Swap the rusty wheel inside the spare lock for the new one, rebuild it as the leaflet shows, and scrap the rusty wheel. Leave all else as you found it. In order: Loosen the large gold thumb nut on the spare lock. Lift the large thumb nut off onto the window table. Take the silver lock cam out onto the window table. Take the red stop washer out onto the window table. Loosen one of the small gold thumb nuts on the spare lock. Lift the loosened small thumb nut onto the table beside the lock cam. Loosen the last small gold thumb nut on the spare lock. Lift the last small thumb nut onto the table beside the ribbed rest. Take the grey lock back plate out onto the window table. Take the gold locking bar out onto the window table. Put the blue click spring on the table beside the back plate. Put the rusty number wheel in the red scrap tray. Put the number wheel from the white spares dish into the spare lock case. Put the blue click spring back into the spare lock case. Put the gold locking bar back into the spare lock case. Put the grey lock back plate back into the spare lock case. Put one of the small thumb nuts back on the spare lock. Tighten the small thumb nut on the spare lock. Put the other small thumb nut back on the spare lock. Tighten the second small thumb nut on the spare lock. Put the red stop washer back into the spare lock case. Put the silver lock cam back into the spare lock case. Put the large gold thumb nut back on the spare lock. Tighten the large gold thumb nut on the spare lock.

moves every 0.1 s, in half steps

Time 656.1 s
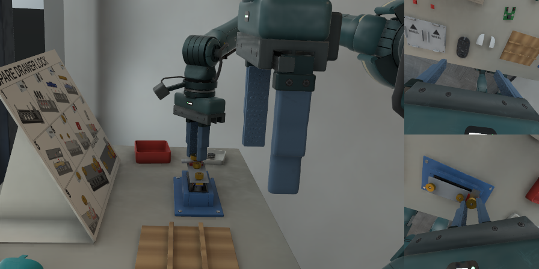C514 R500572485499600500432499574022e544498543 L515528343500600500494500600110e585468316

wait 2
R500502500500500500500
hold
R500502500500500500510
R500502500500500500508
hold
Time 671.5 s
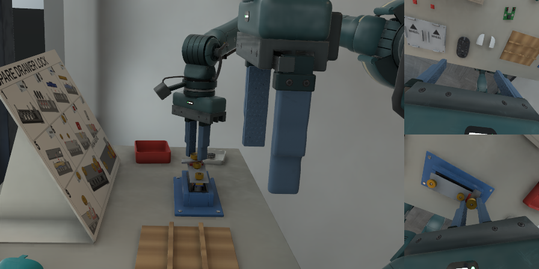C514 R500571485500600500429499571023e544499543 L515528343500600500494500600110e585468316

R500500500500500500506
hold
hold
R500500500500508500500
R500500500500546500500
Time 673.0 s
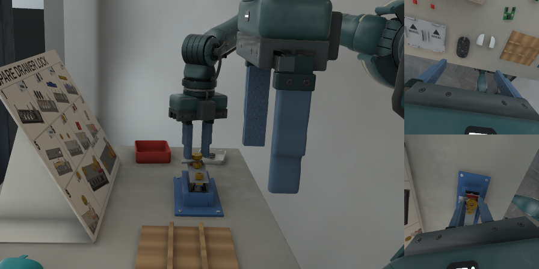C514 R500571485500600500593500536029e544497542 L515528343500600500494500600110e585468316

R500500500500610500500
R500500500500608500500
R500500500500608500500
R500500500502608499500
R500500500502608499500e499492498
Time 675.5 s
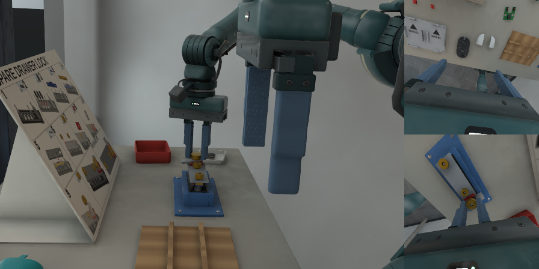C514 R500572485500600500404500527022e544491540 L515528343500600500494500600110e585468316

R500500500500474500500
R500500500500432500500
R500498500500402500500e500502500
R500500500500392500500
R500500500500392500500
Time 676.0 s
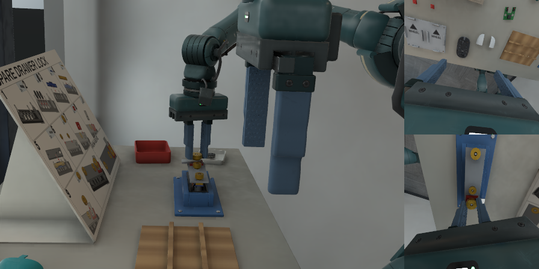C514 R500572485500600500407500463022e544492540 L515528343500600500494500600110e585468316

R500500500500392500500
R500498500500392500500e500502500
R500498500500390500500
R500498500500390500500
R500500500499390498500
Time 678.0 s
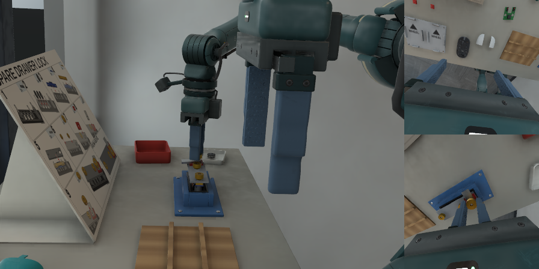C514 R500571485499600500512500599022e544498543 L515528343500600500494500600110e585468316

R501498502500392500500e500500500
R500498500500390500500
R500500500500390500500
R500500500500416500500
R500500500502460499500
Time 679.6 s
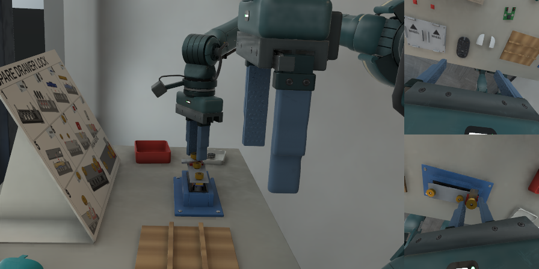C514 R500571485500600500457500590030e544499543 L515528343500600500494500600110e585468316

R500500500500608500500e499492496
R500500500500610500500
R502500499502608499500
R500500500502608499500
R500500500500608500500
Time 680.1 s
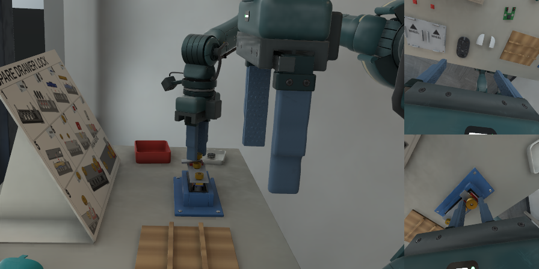C514 R500571485500600501555499584030e544498542 L515528343500600500494500600110e585468316

R500500500500610500500e500494500
R500500500500610500500
R500500500501608502500
R500500500501608502500e500492497
R500500500500608500500
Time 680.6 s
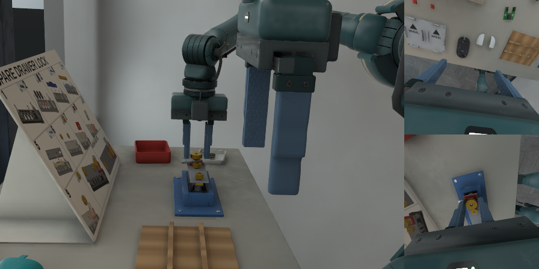C514 R500571485500600501600500496030e544496542 L515528343500600500494500600110e585468316

R500500500500608500500
R500500500500608500500e499490496
R500500500500610500500
R500498500500608500500
R500500500500608500500
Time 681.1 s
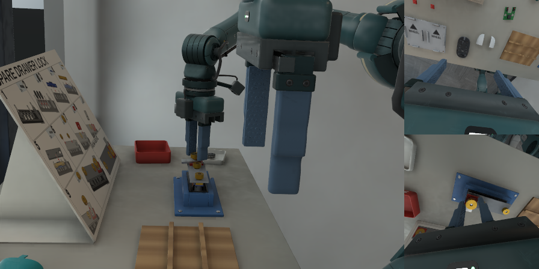C514 R500571485500600500549500413030e544495542 L515528343500600500494500600110e585468316

R500500500500610500500
R500500500500610500500e499490496
R500500500502608499500
R500500500502608499500
R500500500501608502500
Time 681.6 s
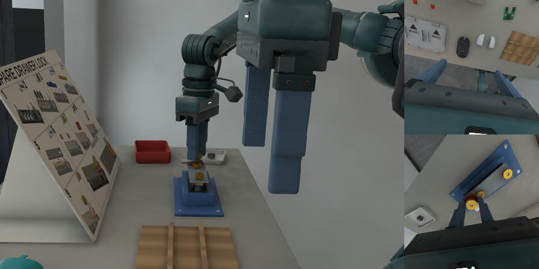C514 R500571485500600500459500409030e544493541 L515528343500600500494500600110e585468316

R500500500501608502500
R500500500500610500500e499488496
R500500500500610500500
R500500500500608500500
R500500500500608500500
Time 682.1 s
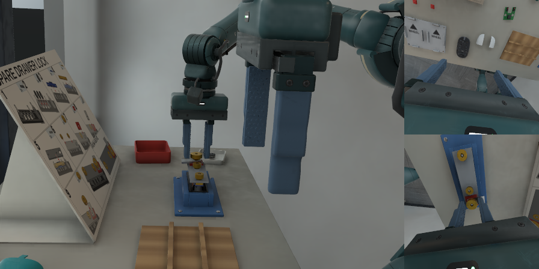C514 R500571485500600500400500498030e544491540 L515528343500600500494500600110e585468316

R500500500500586500500
R500500500500542500500
hold
hold
R500500500500498500470
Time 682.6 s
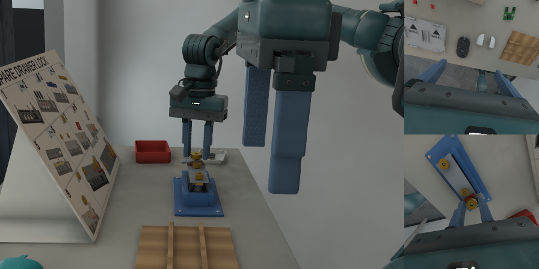C514 R500571485499600500404499527030e544491540 L515528343500600500494500600110e585468316

hold
hold
hold
R500500500500494500500
R500500500500458500500e500494497
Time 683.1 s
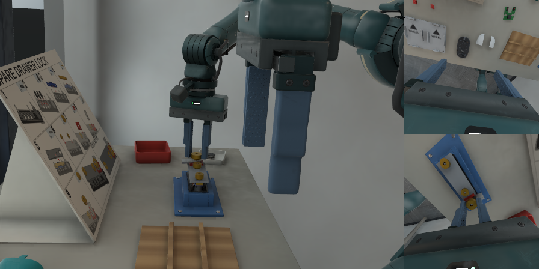C514 R500571485499600500402499521024e544491540 L515528343500600500494500600110e585468316

R500500500500418500500
R500500500500400500500
R500500500499398498500
R500500500500398500500
R500500500500398500500
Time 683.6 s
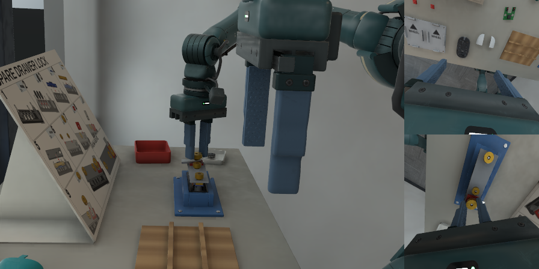C514 R500571485500600500425500434024e544493541 L515528343500600500494500600110e585468316

R500500500500396500500e499500498
R500500500500398500500
R500500500500398500500
R500500500500396500500
R500500500500398500500
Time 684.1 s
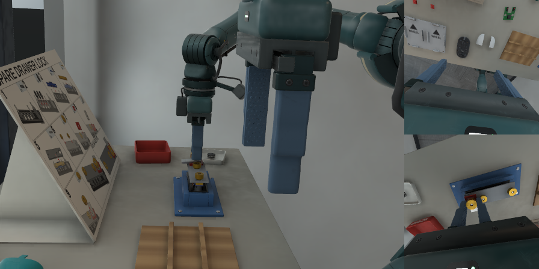C514 R500571485500600500503500400024e544494541 L515528343500600500494500600110e585468316

R500500500500398500500e500500500
R500500500500398500500
R500500500500396500500
R500500500500396500500
R500500500500398500500
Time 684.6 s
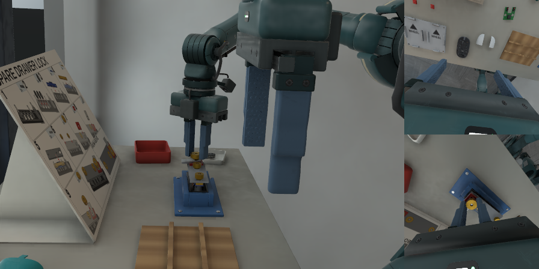C514 R500571485500600501584501446024e544496542 L515528343500600500494500600110e585468316

R500500500499398498500e500502500
R500500500499398498500
R502500499500398500500
R502500499500396500500
R500500500500398500500e500500500
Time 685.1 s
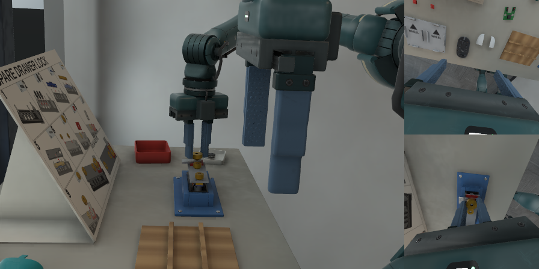C514 R500571485500600500588500548024e544497542 L515528343500600500494500600110e585468316

R500500500499398498500
R500500500500398500500
R500500500500396500500
R500500500500398500500e499500498
R500500500500406500500
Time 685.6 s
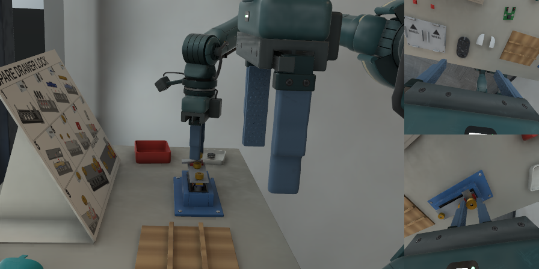C514 R500571485500600500511500599024e544498543 L515528343500600500494500600110e585468316

R500494500500440500500
R500488500500478500500
R500486500
R500486500
hold
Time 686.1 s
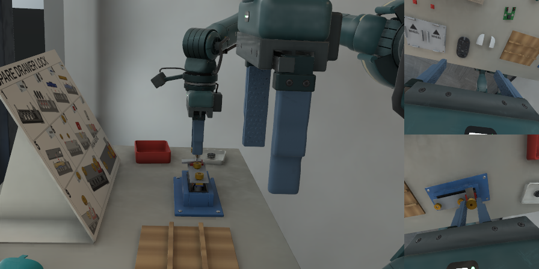C514 R500568485499600500493500600024e545497543 L515528343500600500494500600110e585468316

hold
R500500500
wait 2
R500498500500500500504
R498494501
R495490509
R490490519
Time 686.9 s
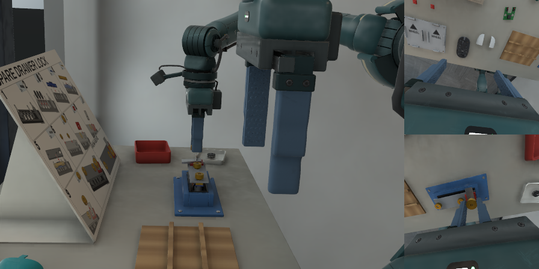C514 R500567486500600501493499600024e545497543 L515528343500600500494500600110e585468316

R481492534
R473496548
R466504562
R460512571
R461532569e508512509
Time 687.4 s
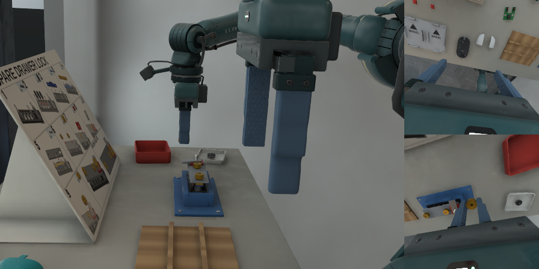C514 R492567500500600500493500600024e549499547 L515528343500600500494500600110e585468316

R464552560e498516501
R476564540
R488564523
R495554509500500500500
R498542504
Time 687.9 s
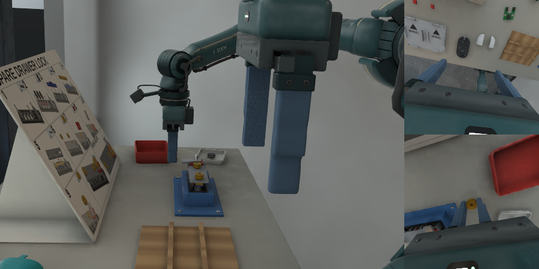C514 R486583510500600500493500600024e547505547 L515528343500600500494500600110e585468316

R500530500
R500520500
R502514499
R502508499
hold
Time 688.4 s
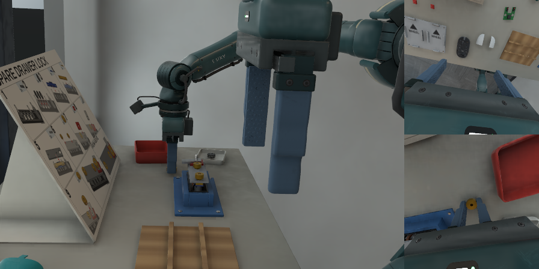C514 R486588510500600500493500600024e547507546 L515528343500600500494500600110e585468316

hold
R500502500500500500510
R500500500500500500505
hold
R499496498
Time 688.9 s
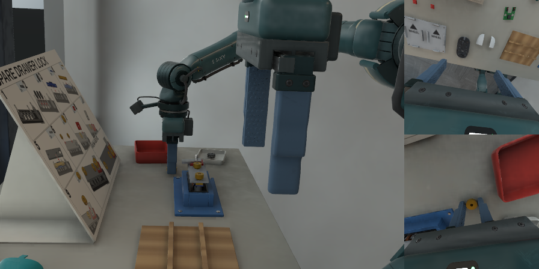C514 R486588510500600500493500600029e547507546 L515528343500600500494500600110e585468316

R499490498
R500482500
R500468500
R502454499
R502438493
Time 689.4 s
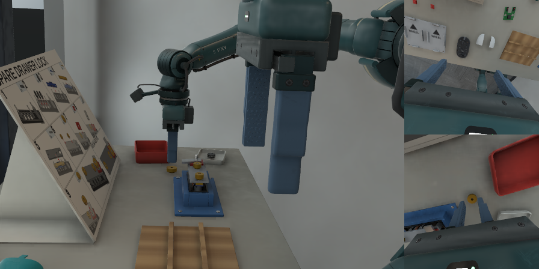C514 R487579510500600500493500600029e548504547 L515528343500600500494500600110e585468316

R506428482
R514436455e496468493
R521454428e483472480
R524478416e478480474
R524496418
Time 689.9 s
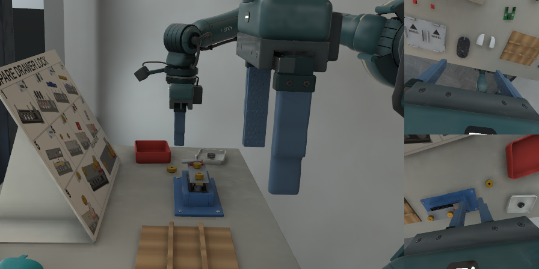C514 R491567496500600501493499600029e546497544 L515528343500600500494500600110e585468316

R519510432
R515520449
R510528474
R504530492
R500524500
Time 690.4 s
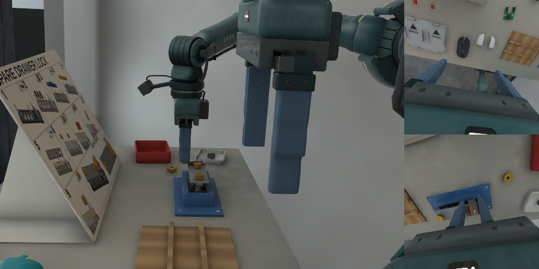C514 R494573484500600500493500600029e541499539 L515528343500600500494500600110e585468316

R498514501
hold
R500502500
hold
hold
R500500500500500500493
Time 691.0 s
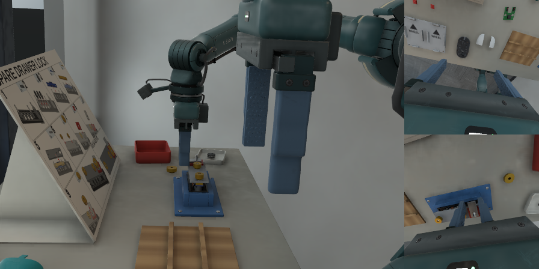C514 R494574484500600500493500600029e541500539 L515528343500600500494500600110e585468316

hold
R500500500500500500493
R500500500500500500493
R500500500500500500493
hold
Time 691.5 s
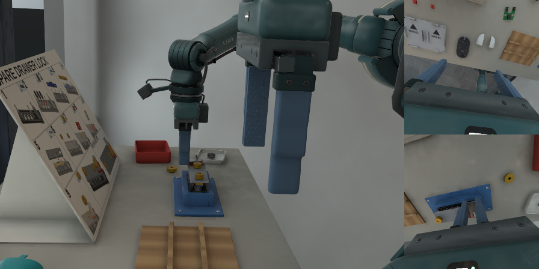C514 R494574484500600500493500600017e541500539 L515528343500600500494500600110e585468316

R500500500500500500493
R500496500
R500494500
R500488500
R500482500
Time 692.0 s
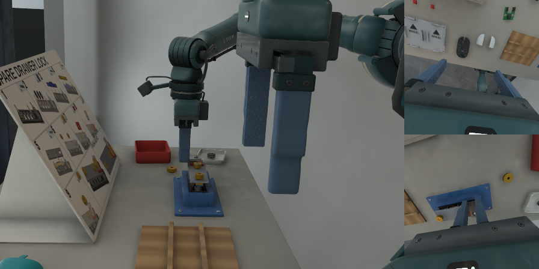C514 R494573484500600500493500600017e541499539 L515528343500600500494500600110e585468316

R500474500
R496470498
R478474492498500501500
R459488485500500503500
R444516479501500504500
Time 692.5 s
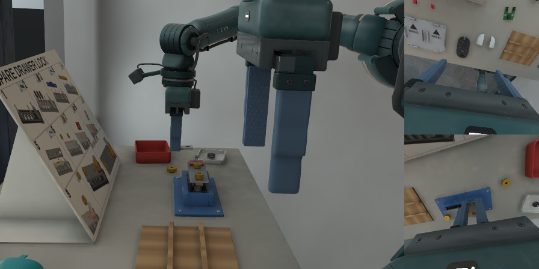C514 R489567483499600500493500600017e540498537 L515528343500600500494500600110e585468316

R441546479499500506500
R457566486499500506500e475528466
R476574493499500506500e485526479
R490566498499500506500
R497550500499500506500
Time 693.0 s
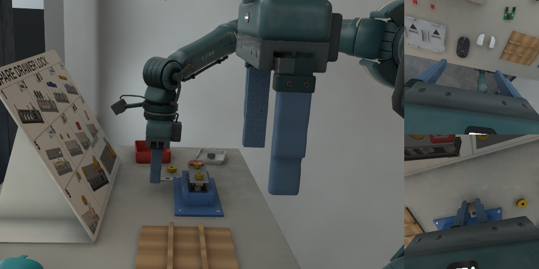C514 R479584479494600500493500600017e534505529 L515528343500600500494500600110e585468316

R499534498
R500522500
R500514500
R501508502
hold
hold
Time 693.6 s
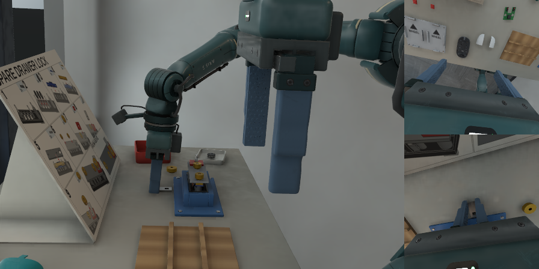C514 R479588479493600500493500600017e533507528 L515528343500600500494500600110e585468316

R501502502500500500520
hold
R501500502
hold
R500492503
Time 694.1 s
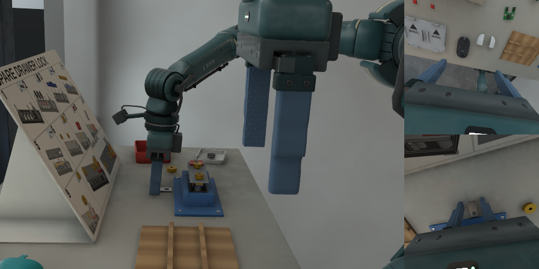C514 R479588479493600500493500600037e534507528 L515528343500600500494500600110e585468316

R500484500500502500500
R499476498500514500500
R500472500499528498500
R500468500499534498500
R500468500499534498500
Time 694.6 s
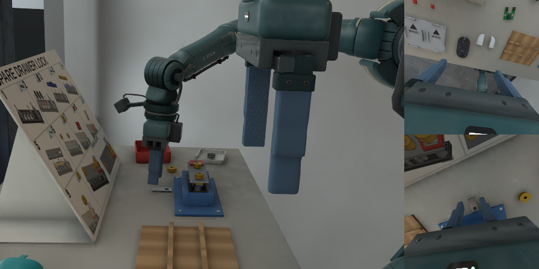C514 R479583480493600500507500600037e534504529 L515528343500600500494500600110e585468316

R502468499499534498500
R503468500500534497500
R504470502499534498500
R507472502499534498500
R511472504499534498500
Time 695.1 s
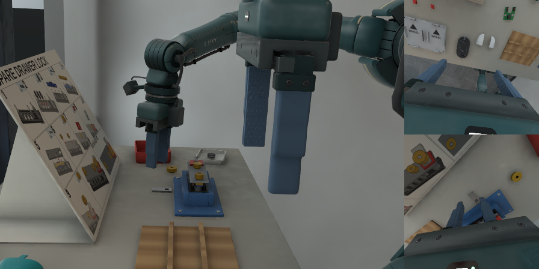C514 R480573480495600501542501591037e535500530 L515528343500600500494500600110e585468316

R514472504499534498500
R519476505499534498500
R524480507500534497500e510482512
R526488507500534497500e511484514
R528492506499534498500e514488517
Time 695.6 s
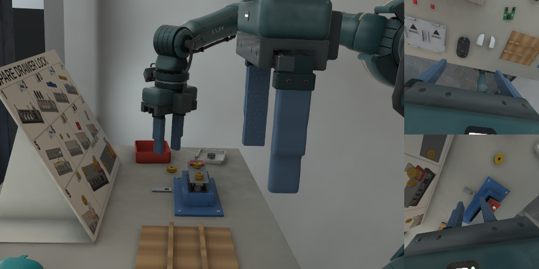C514 R485567481497600502567501574037e538496534 L515528343500600500494500600110e585468316

R530496509499534498500
R530496509499534498500
R530500509499532498500
R530502509499534498500
R529502507499534498500
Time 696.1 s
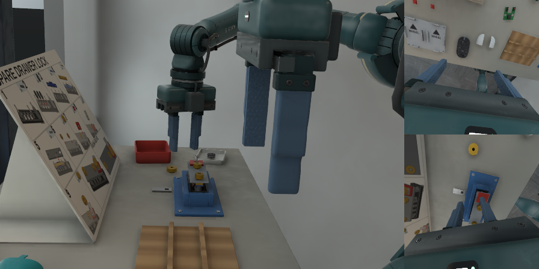C514 R494567483498600501589501546037e542495539 L515528343500600500494500600110e585468316

R528504508500534497500
R526510507500534497500
R522518505499534498500
R513524503499534498500
R504524502499532498500
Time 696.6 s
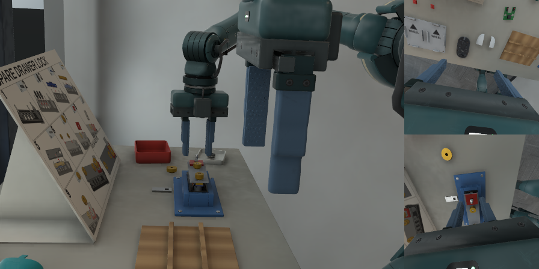C514 R501571485500600500599500515037e544496542 L515528343500600500494500600110e585468316

R500522500500520500500
R500518500
R500512500
R500506500
hold
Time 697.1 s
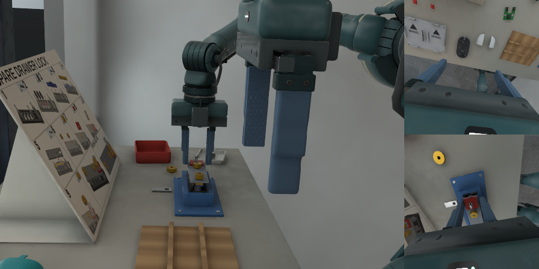C514 R501575485500600500600500506037e544498542 L515528343500600500494500600110e585468316

R500502500
Re499496498
hold
hold
R500500500500500500495
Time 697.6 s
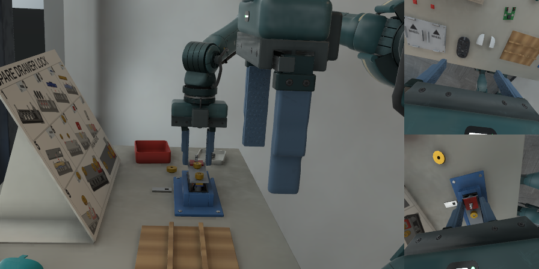C514 R501575485500600500600500507037e544497542 L515528343500600500494500600110e585468316

hold
R500500500500500500495
hold
R500500500500500500495
hold
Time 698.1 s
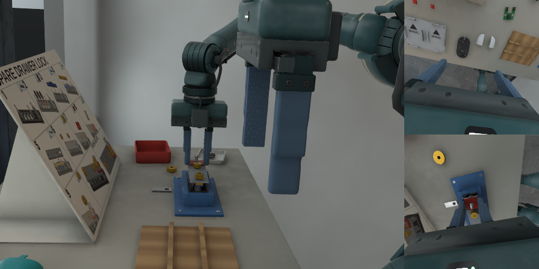C514 R501575485500600500600500507028e544497542 L515528343500600500494500600110e585468316

R500498500500500500495
R500496500
R500492500
R500486500
R500478500
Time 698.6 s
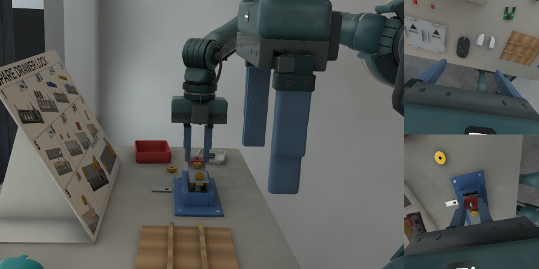C514 R501573485500600500600500507028e544497542 L515528343500600500494500600110e585468316

R500470500
R500468503
R497474518
R493484539
R489498559
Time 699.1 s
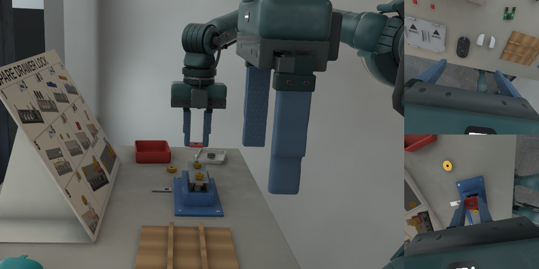C514 R500566489500600500600500507028e547495545 L515528343500600500494500600110e585468316

R486512568e527506527
R488540561
R490560544
R494568528
R499564514
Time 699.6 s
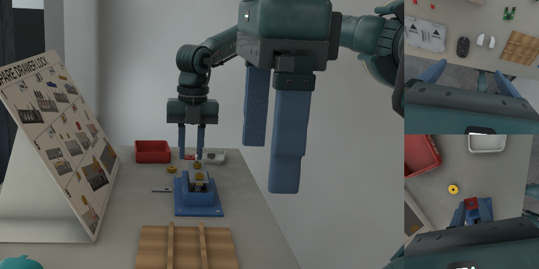C514 R497579503500600500600500507028e551500550 L515528343500600500494500600110e585468316

R501550504
R498538501
R500528500
R500520500
R500514500
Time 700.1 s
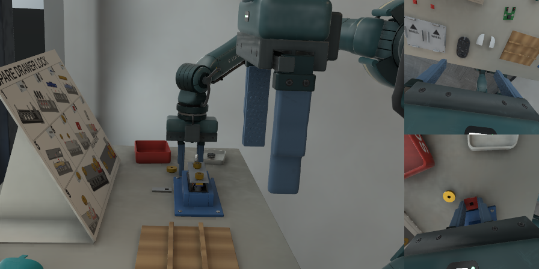C514 R497588504500600500600500507028e550504549 L515528343500600500494500600110e585468316

R500508500
hold
hold
hold
R500502500499500498510
R500502500499500498506
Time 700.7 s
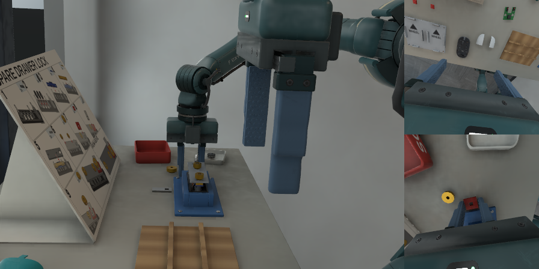C514 R497588504500600500600500507031e549504549 L515528343500600500494500600110e585468316

R497502500
hold
hold
R497494500
R497484500500502500500
R500468500500512500500
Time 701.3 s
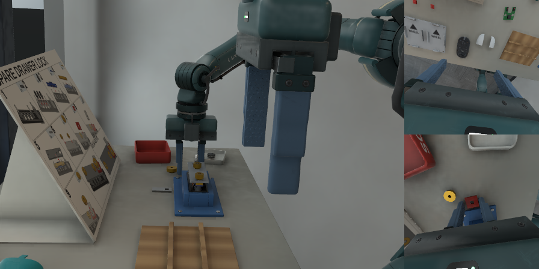C514 R497586504500600500600500505034e550504549 L515528343500600500494500600110e585468316

R502452499500522500500e509474505
R502434493500528500500
R502424483502530499500
R506432457500530500500
R511450429500530500500
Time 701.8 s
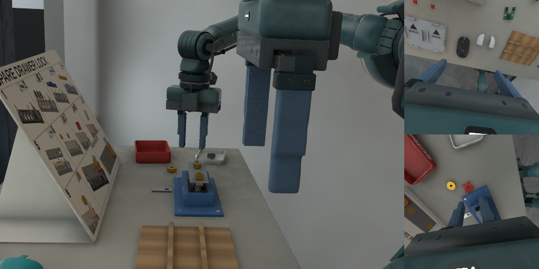C514 R498570499500600500598500481034e551497549 L515528343500600500494500600110e585468316

R513474415502528499500
R513496415502528499500
R514512429500530500500
R509520448500530500500e475496469
R504526473500530500500e483500480
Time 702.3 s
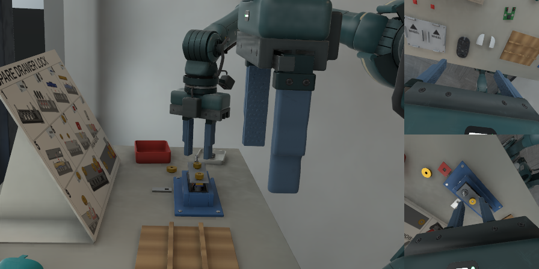C514 R501570478500600501588500452034e542494538 L515528343500600500494500600110e585468316

R501530492500530500500e491504489
R500524500497528500500e498510501
R498514501498526501500e500508503
R498506501500516500500e499500498
R502502499500506500500
